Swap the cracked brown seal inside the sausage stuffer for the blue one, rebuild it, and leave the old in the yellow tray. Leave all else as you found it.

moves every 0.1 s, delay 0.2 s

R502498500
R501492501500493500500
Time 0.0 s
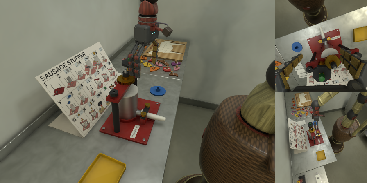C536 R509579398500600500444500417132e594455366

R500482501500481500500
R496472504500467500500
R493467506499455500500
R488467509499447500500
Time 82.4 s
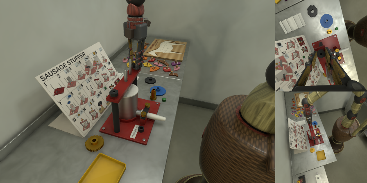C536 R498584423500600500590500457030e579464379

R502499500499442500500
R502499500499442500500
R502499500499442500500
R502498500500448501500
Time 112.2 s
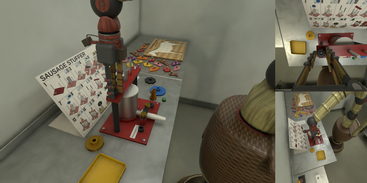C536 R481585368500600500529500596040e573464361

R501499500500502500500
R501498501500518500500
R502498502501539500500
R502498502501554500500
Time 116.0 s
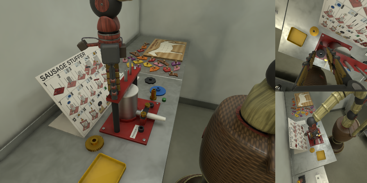C536 R481585368500600500486500599042e572464361

hold
hold
hold
hold
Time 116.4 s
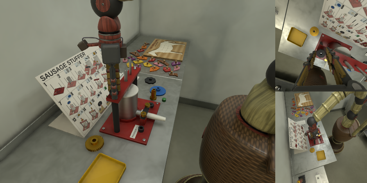C536 R481585368500600500486500599032e573464361

hold
hold
R501498501500487500500
R501498501500465500500
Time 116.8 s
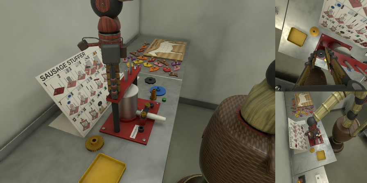C536 R481585368500600500486500599031e573464361

R501498500499448500500
R501498500499442500500
R502498500499441500500
R502498500499440500500
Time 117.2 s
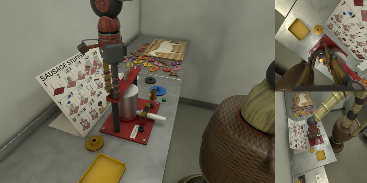C536 R481585368500600500448500585031e572464361

R502498500498440500500
R502498499498441500500
R503498499499441500500
R503498499499440500500
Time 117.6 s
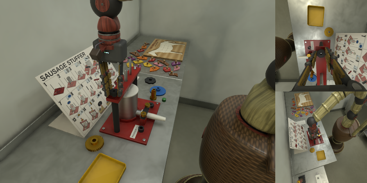C536 R481585368500600499400500508031e572464361

R503498499499440500500
R503498500499441499500
R504498500499441500500
R504498500499441500500
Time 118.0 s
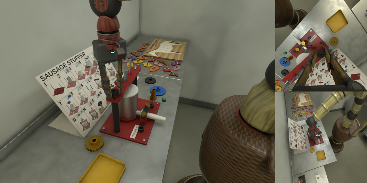C536 R480585368500600500420500440031e572464361

R504498500499440499500
R504498500499440499500
R504498500499440499500
R504498501499441499500
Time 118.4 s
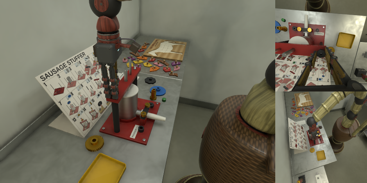C536 R480585368500600500491500400031e572464361

R504498501499441499500
R504497501499441499500
R504497501499440499500
R504497502499440499500
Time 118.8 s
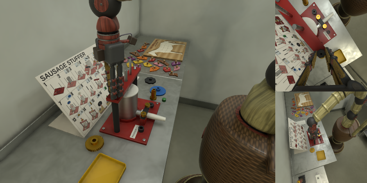C536 R480585368500600501568500426031e573464361

R503497502499441499500
R503497502500441499500
R503497502500441499500
R503497502500440500500
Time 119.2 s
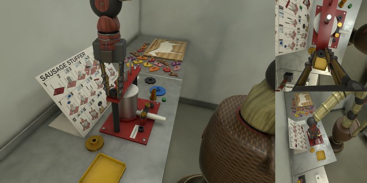C536 R481585368500600500599500511031e573464361

R502497502500440500500
R502497502500440500500
R502497501500453500500
R502498501500475500500
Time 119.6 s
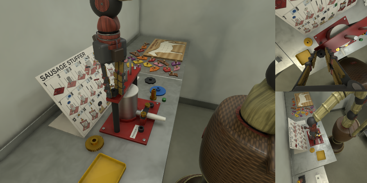C536 R481585368500600500567500575031e573464361

hold
hold
hold
hold
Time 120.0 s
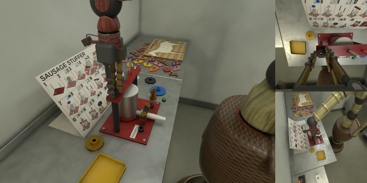C536 R481585368500600500529500596031e573464361

R502498501500501500512
hold
hold
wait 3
R501498500
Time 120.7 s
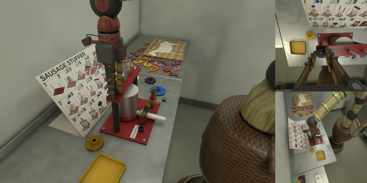C536 R481585368500600500530499595038e573464361

hold
R501498500500513500500
R502498500500537500500
R502498501501556500500
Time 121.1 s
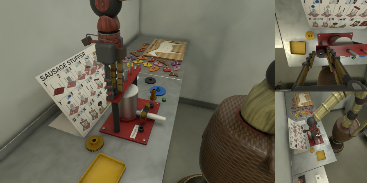C536 R481584368500600500530499595043e572464361

R502498501501563500500
R502498500501564500500
R502498500501564500500
R502499500501564500500
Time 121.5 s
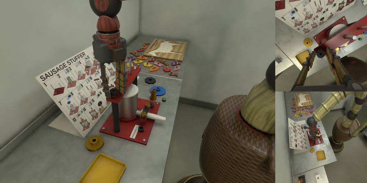C536 R481584368501600500582499557043e572464361

R501499500501564500500
R501499500501564500500
R501498500501564500500
R502498501501564500500
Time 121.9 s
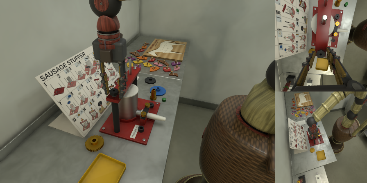C536 R481585368501600500596499471043e572464361

R502498501501564500500
R502498500501564500500
R502498500501564500500
R501498500501564500500
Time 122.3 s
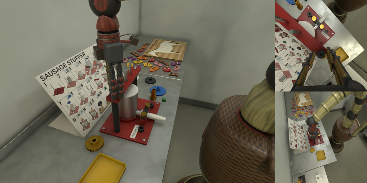C536 R481584368502600500537500407043e572464361

R501498500500564500500
R502498500500564501500
R502498501501564500500
R502498501501563500500
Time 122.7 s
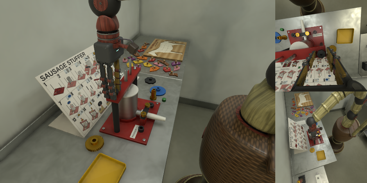C536 R481584368501600499441500419043e572464361

R501498500501563500500
R502499500501550500500
R502498500500527500500
hold
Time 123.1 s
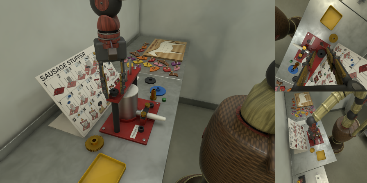C536 R481584368501600499401501484043e572464361

hold
hold
R502499500500500500479
hold
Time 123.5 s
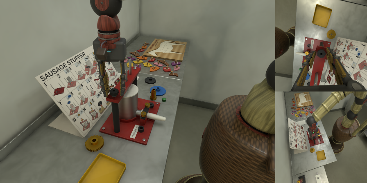C536 R481584368501600499400501508043e572464361

hold
hold
hold
hold
hold
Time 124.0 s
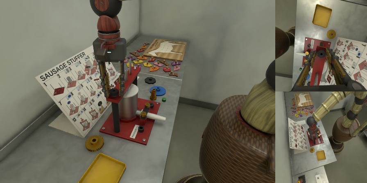C536 R481585368501600499400501508034e572464361

hold
R502498500500496500500
R502498500500477500500
R502498500500456501500
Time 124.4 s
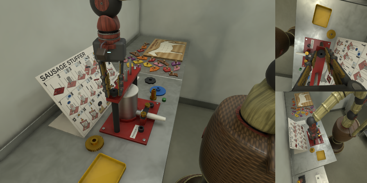C536 R481585368501600499400501508031e572464361

R502498500499445501500
R502498500499442501500
R502498500499442500500
R502498500499442500500
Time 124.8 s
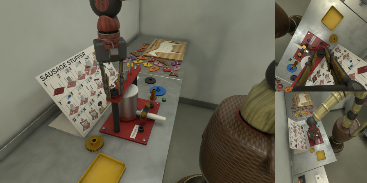C536 R481585368501600500413500450031e572464361

R503498500498442500500
R503498500498442500500
R503498500498442500500
R503498500498442500500
